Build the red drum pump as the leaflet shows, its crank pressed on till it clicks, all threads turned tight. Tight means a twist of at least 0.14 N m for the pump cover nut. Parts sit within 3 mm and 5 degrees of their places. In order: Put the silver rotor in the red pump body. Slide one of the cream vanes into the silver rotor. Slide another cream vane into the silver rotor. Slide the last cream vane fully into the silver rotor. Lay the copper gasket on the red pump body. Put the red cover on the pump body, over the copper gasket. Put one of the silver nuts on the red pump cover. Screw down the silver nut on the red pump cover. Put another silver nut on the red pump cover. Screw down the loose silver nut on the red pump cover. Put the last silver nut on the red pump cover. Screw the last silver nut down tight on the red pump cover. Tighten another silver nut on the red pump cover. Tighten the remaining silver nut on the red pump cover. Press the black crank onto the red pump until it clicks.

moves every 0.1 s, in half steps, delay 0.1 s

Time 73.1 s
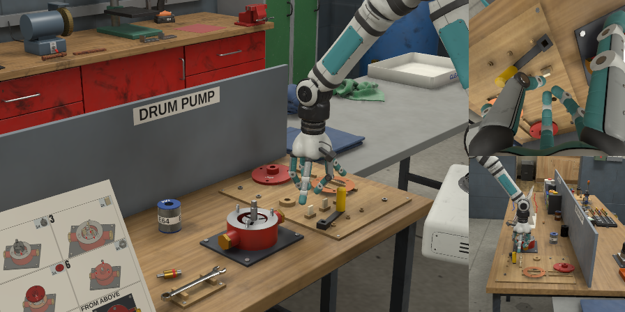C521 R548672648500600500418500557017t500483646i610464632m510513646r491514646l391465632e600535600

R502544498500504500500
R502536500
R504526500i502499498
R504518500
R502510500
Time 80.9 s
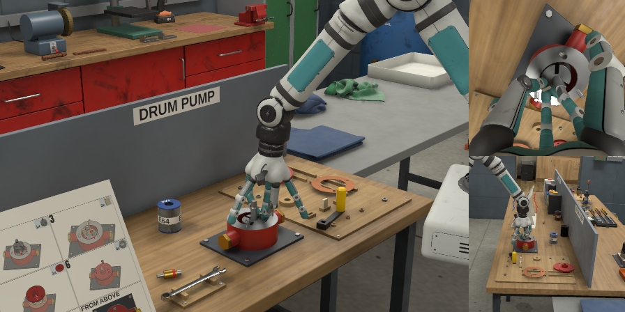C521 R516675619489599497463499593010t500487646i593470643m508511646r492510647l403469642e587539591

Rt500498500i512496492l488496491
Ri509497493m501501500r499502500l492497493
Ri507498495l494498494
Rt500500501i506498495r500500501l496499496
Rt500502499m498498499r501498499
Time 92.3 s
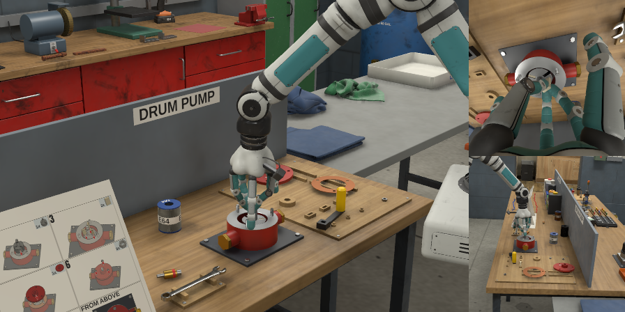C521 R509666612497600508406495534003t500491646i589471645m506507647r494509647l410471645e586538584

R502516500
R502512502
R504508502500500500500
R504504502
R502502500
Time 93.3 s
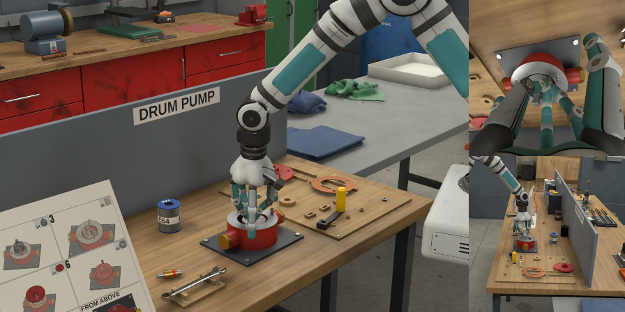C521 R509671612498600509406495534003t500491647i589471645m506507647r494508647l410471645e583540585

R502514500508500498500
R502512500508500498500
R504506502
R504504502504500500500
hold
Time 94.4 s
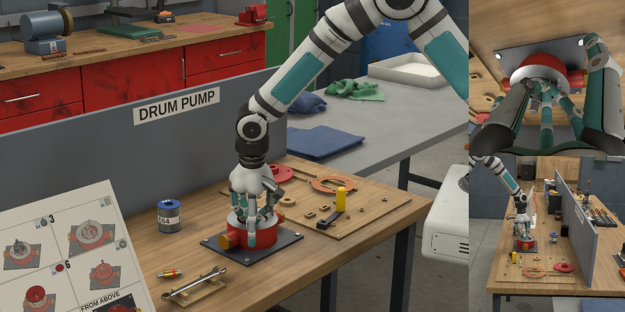C521 R509674612500599516406494533003t500491647i589471645m506507647r494508647l410471645e580541584

hold
Rt500499499m500500499r500500499
Rt500498500m501500499r499500499
Rt500494500i502499499m503504499r497503499l498500499
Rt500493500i512496493m504506499l488496493
Rt500492500i516495491l484495490
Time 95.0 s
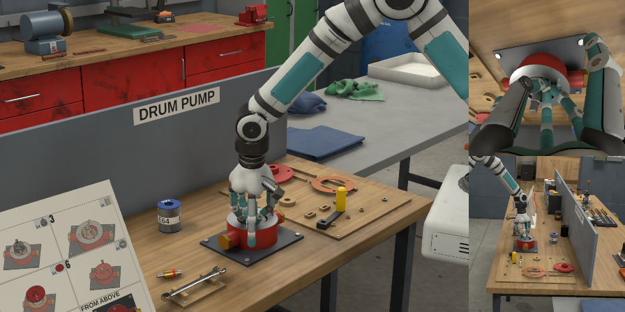C521 R509675612500599516406494533008t500489646i589471645m508509647r492511647l410471645e580541584

Ri516495490m501502500r499501500l484495489
Rt500496501i512496491l488496491
Rt500502499i508497493m499499499r502497498l491497493
Rt500508497i501500499m496495497r506493496l499499499
Rt500514493i495502504m493491494r508490493l506502505
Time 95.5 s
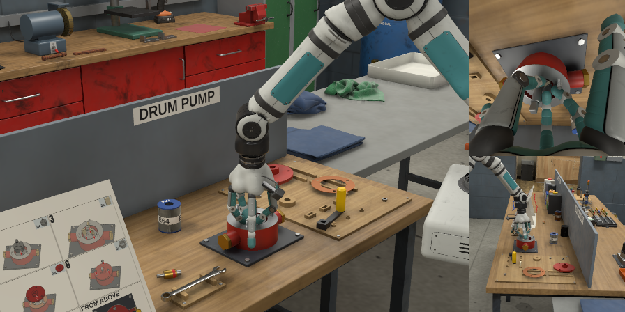C521 R509675612500599516406494533016t500483645i609465633m509513646r490512646l390465632e580541584

Rt500513493m493491494r507491493l506502505
R502492502t500493504i505498496m502504503r497506503l496498496
R502482502t500490506
R502470500r497507504
R504462500l497499497
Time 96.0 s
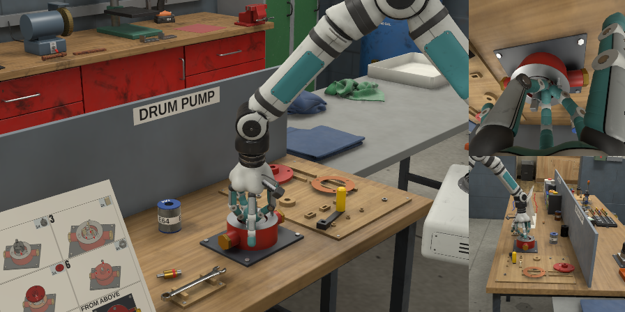C521 R509673612500599516406494533010t500487645i611464631m508510645r492510645l390464632e581541583

R504456500
R502450502
R500456502
R502470502
R502482500
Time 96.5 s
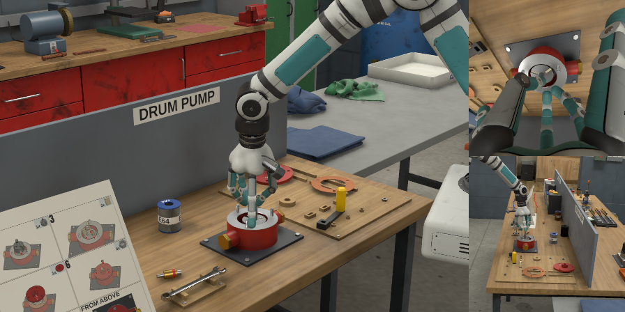C521 R509662612500599516406494533015t500484646i612463630m509513646r491513646l387463629e587537582

hold
hold
hold
R537498535502506512500t500499500m501501500r499501500
R571496567504512524500
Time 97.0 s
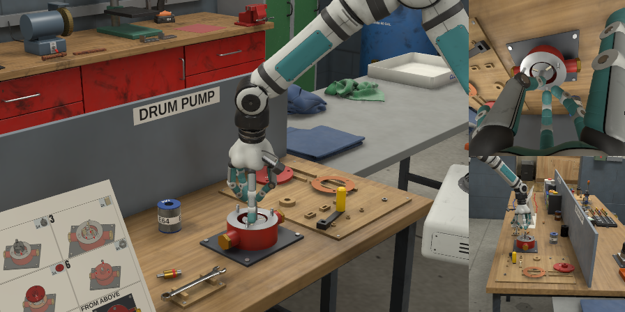C521 R509660612500599516406494533015t500484646i612463630m509513646r491513646l387463629e588536582

R587496578504514528500
R583502577504514524500
R581506577504516516500
R579508577502516510500
R579508577498516506500
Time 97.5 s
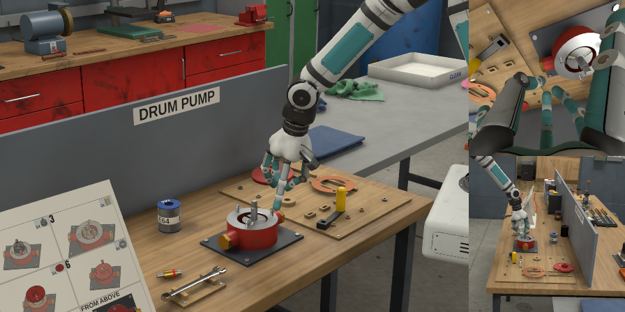C521 R530660632482596521414474544018t500483646i612463630m510514646r490514646l387463629e605529585

R579510577496516500500
R577510577492516494500
R577512577488516490500
R577516577484518486500
R575520575482516484500
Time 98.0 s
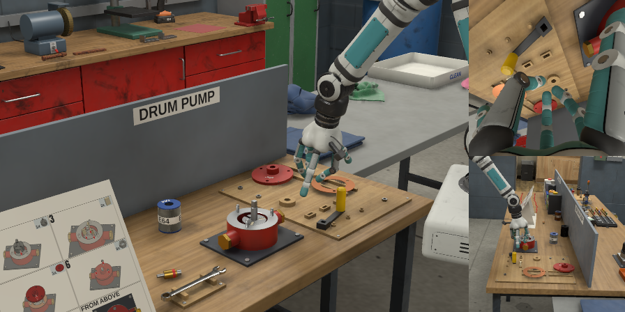C521 R551663653486597518422478558018t500483646i612463630m510514646r490514646l387463629e610529592

R565522567480514484500
R553522553482512486500
R537518535488508490500
R522512520494504494500
R510506508498502498500
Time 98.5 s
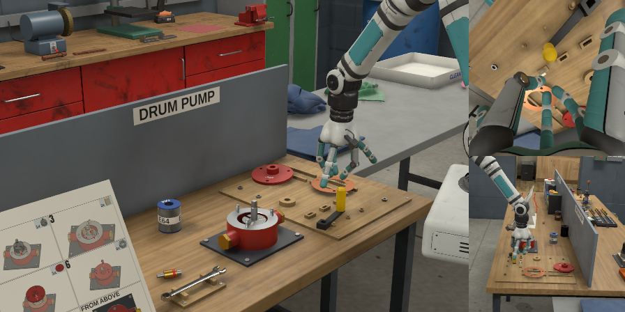C521 R568669668499600501428498570018t500483646i612463630m510514646r490514646l387463629e608535607

R504500502
hold
hold
hold
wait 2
R500498496
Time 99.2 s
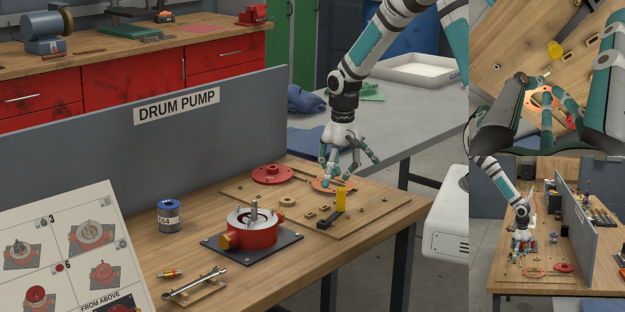C521 R569670670500600500429500570018t500483646i612463630m510514646r490514646l387463629e608536609

hold
hold
hold
R504522498500502500500
R504544498
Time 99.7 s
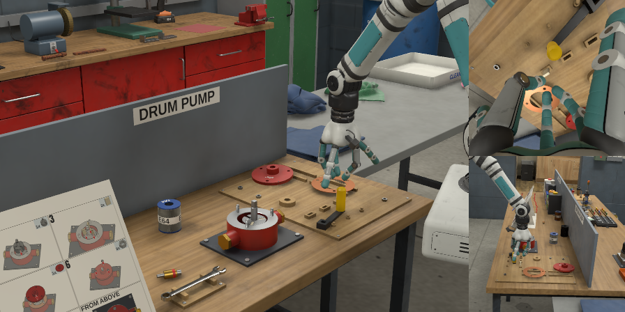C521 R569671669500600500429499570018t500483646i612463630m510514646r490514646l387463629e608536608

R502548500
R502538500500502500500
R502526498
R502518498500500500500
R502512498
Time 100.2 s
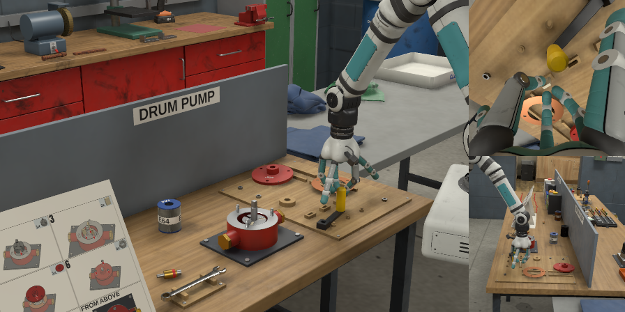C521 R569682669500600500430500571018t500483646i612463630m510514646r490514646l387463629e604540614

R502506500
hold
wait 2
Rt500503500m498497500r502497500
Rt500505500m497496500r503496500
hold
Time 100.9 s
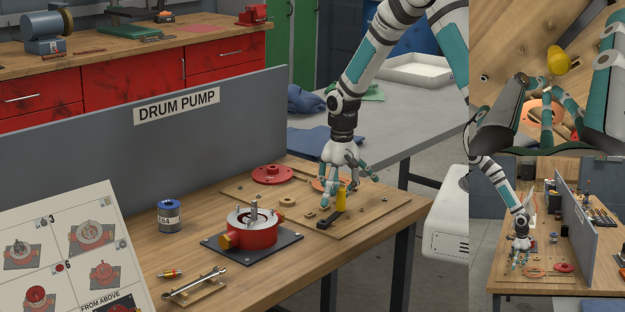C521 R569683669500600500430500571015t500484646i612463630m509513647r491513647l387463629e603541615

Rt500505500m497496500r503496500
Rt500505500m497496500r503496500
Rt500505500m497496500r503496500
Rt500501499m499498499r501499499
Rt500506495i500501500m496494495r505494495l502501502
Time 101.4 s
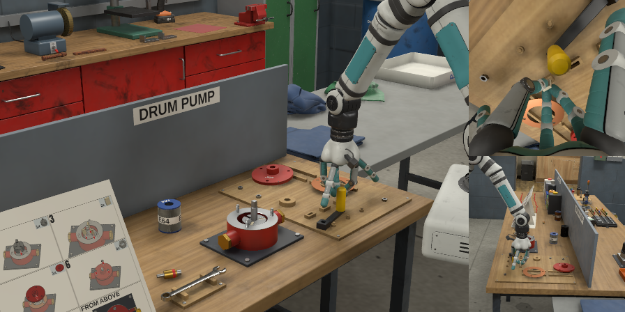C521 R569683669500600500430500571006t500490648i612463630m507509648r493509648l387463629e604541615

Rt500512492i497501503m492490492r508490492l504502504
Rt500516489i494502505m490488490r510488490l506502505
Ri493502505m491489491r509489491l506502505
Rt500515491i493502505l506502505
Ri494502505l506502505
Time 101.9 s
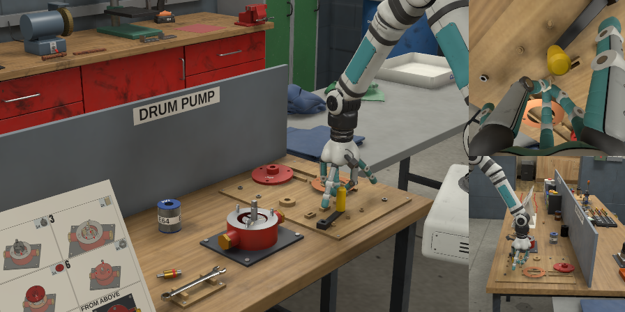C521 R569683669500600500430500571003t500491645i604466636m506508646r494508646l393465634e603541615

Ri494502504l506502504
Ri494502504l506502504
R500494498i496501502l506502504
R500484498i496501502l507502504
R502474500i496501502l507502504
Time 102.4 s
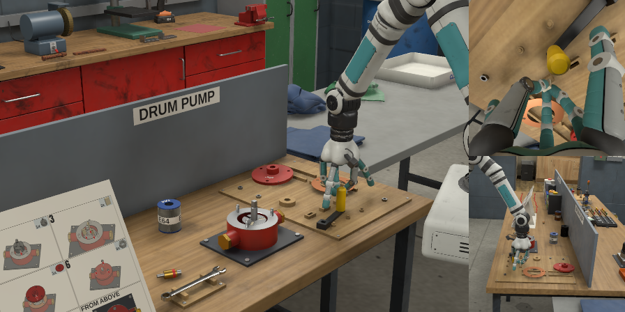C521 R569682669500600500430500571003t500491646i597469642m506508646r494508646l402468640e604541615

R502468500i495502502l507502504
R502470500
R502476498i496501502m491489492l504501502
R502484498
hold
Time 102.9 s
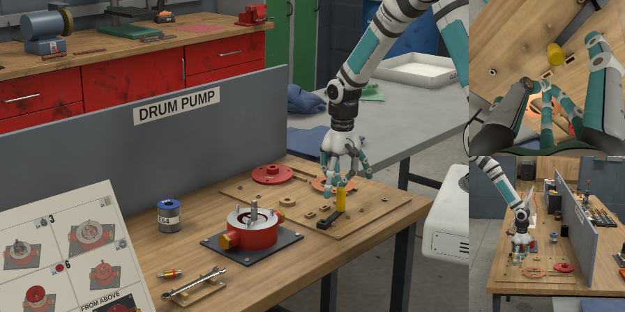C521 R569676669500600500430500571003t500491646i591470644m506508646r494508646l410470645e606538611

R500496500
hold
hold
R488458488500488500500
R472420475500476500500
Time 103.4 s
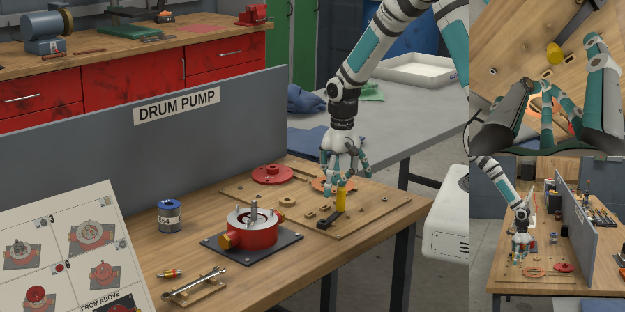C521 R569674669500600500429501570003t500491646i589471645m506508646r494508646l411471645e606538611

R455414461500466500500
R443428453500458500500
R431444447500450500500
R425456441498444500500
R421468437498440500500
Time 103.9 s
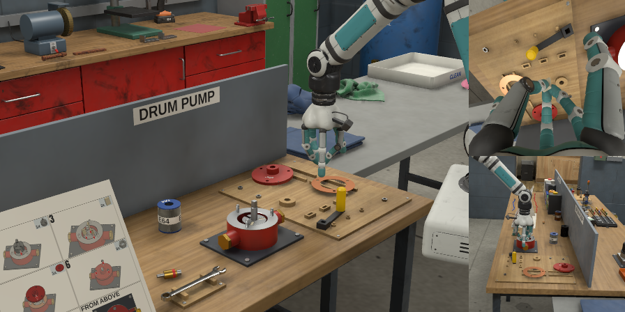C521 R553655657501600500407500537003t500491646i589471645m506508646r494508646l411471645e608531598

R419480435498438502500
R419490433498438502500
R419496433500438502500
R419506433500438502500
R419516435498438500500
